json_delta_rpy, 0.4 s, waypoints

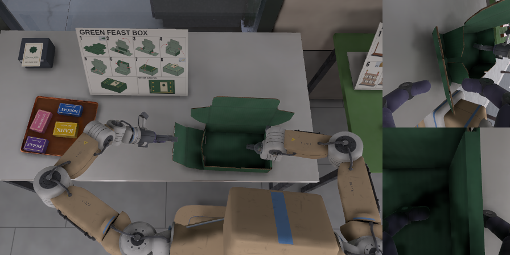R 426 -121 3, 33 -8 -94, -8 -100 6, 44, tips 0 -29 128, 0 31 131. L 400 251 118, 13 -74 -66, -14 -67 73, 40, tips 0 29 130, 0 -28 130. Base. Camera 29 161 1297, 34 1 -94, 5 -100 1

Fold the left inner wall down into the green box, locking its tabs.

{"right": {"position": {"x": -1.2, "y": -1.1, "z": -6.3}, "rotation": {"roll": -0.8, "pitch": 0.3, "yaw": 0.2}, "grip": 0.38, "thumb": {"thumb_x": 0.0, "thumb_y": -4.1, "thumb_z": 3.8}, "index": {"index_x": 0.0, "index_y": 0.6, "index_z": 0.0}}, "left": {"position": {"x": -1.2, "y": -26.8, "z": -63.6}, "rotation": {"roll": -7.3, "pitch": -0.4, "yaw": -1.1}, "thumb": {"thumb_x": 0.0, "thumb_y": -0.1, "thumb_z": 0.0}, "index": {"index_x": 0.0, "index_y": -0.3, "index_z": 0.0}}, "base": {"forward": 0.0, "left": 0.1, "turn_left": 0.0}}
